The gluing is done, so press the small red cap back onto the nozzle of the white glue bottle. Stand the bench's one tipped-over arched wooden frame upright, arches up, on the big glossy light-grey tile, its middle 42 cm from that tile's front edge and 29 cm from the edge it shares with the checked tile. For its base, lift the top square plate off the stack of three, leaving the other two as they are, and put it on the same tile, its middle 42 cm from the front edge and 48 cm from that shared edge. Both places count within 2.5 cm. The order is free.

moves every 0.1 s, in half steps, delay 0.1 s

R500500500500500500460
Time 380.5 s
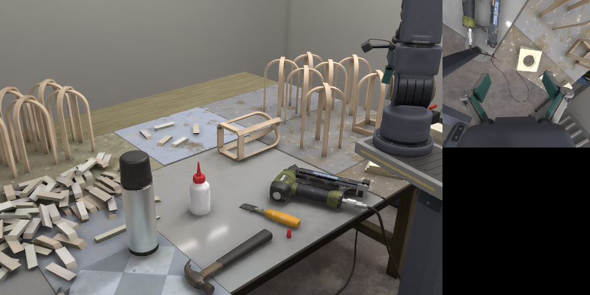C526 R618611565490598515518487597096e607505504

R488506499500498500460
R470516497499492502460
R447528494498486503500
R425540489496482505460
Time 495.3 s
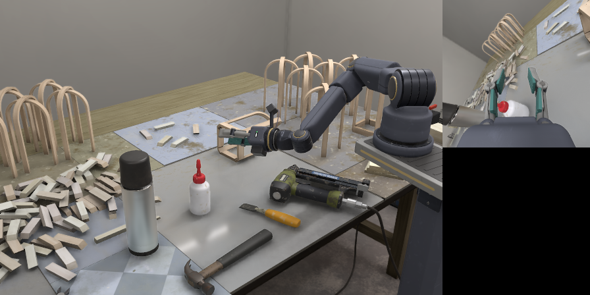C526 R504641555416518550548568555046e603599571

R529502541464508500500e577510489
R528504539465506503500e574508487
R528504542465506503500e568506485
R527506544464508500500e561500484
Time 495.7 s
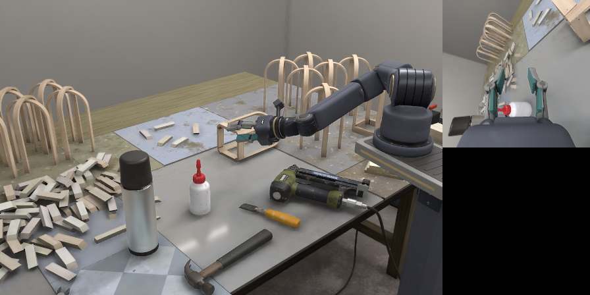C526 R511642566418533547550582529046e624602568

R527506547464508500500e548486487
R526510548464506500500
R527512549464506500500e535472492
R526514554464508500500e530478491
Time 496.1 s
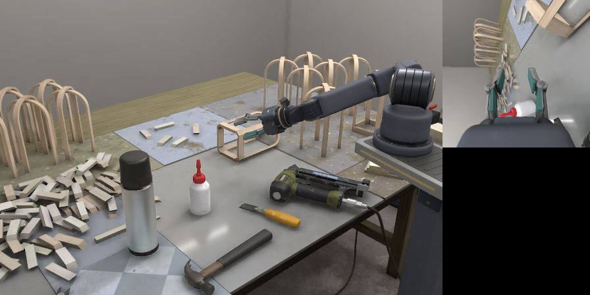C526 R517644576421545541550586502046e633597566

R525516555464508500500
R525518555464506500500
R526520558464506500500e500450503
R524520560464508500500e488444506
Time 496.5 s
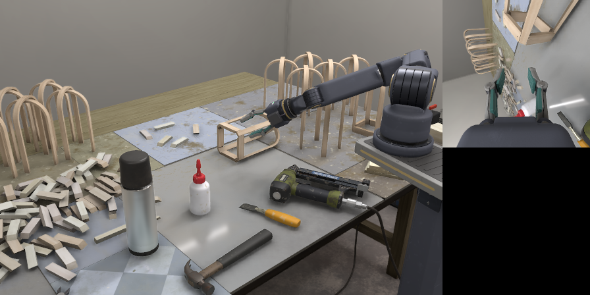C526 R522647587422554532550584479046e636590566

R524522557464506500500e467426513
R522520550467506500500e446414514
R518514545473506499500e427410512
R513508535482506501500e429428506
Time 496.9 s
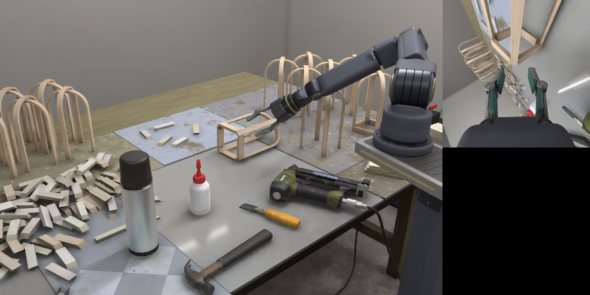C526 R527652599423561521548576455046e629575568

R509504525487504500500e448454502
Re472478501
R502500501
hold
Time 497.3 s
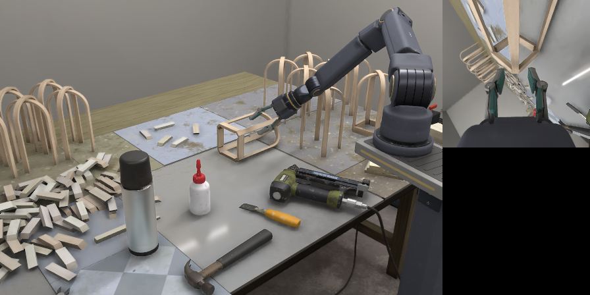C526 R529653605424562516546571446046e618564569

hold
R492512507
R485522516
R481526521500502500500
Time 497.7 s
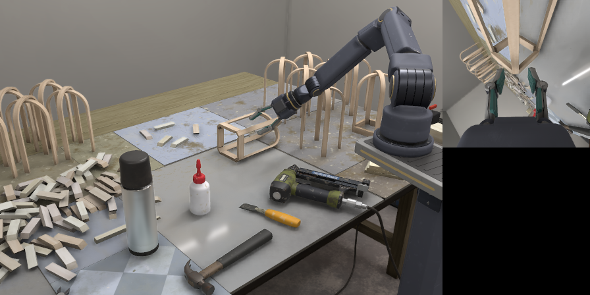C526 R528654605424563516546571446046e617565569

R481528521500502500460
R482524519500502500460
R486518515500502500460
R492510507
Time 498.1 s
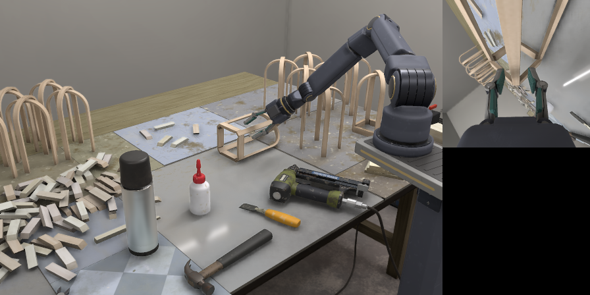C526 R524660610424562517546571446045e609571571

R499504502500500500460
R500500500500500500464
hold
hold
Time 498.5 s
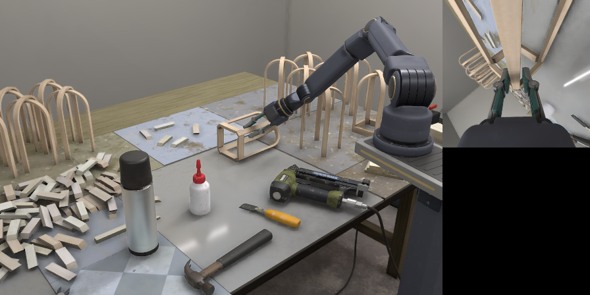C526 R523660611424562517546571446019e609571572

hold
hold
hold
R507484491504500498500
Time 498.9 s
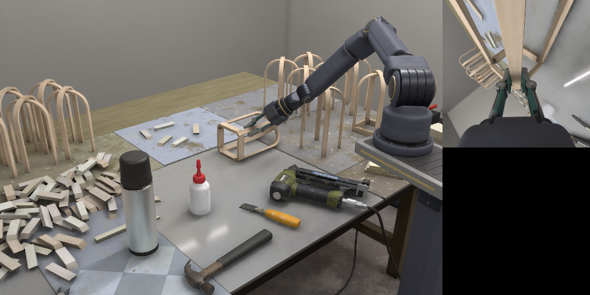C526 R523660611424562517545571446016e609571572

R514464483509498495500e525464491
R513450474516494490500e543464488
R510452462522492484500e571498487
R498466460528490484500e577544492
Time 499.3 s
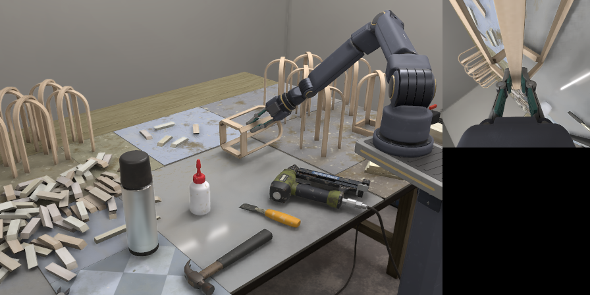C526 R526652606427565522551572454016e620567569

R487486465529490482500e551564499
R483496469529490482500e520554503
R485498470528490484500e499534504
R483500469529490482500e485520506
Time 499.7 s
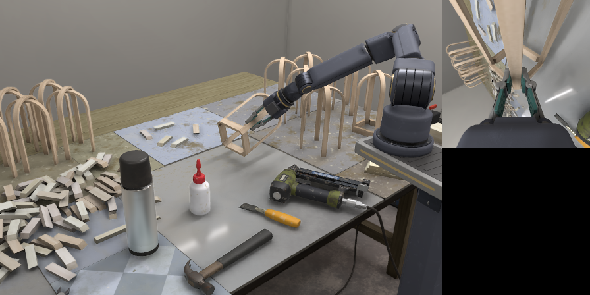C526 R523649598435569531564572474016e626578569

R482500468529492482500e475512509
R482500468529492482500
R482500468529490482500
R482502468529490482500
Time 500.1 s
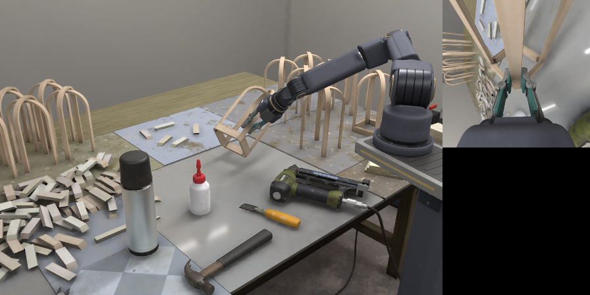C526 R520649592441570542574567492016e621579571

R483504466529490482500
R482506465528490481500
R480508464528492481500
R478512463529492482500
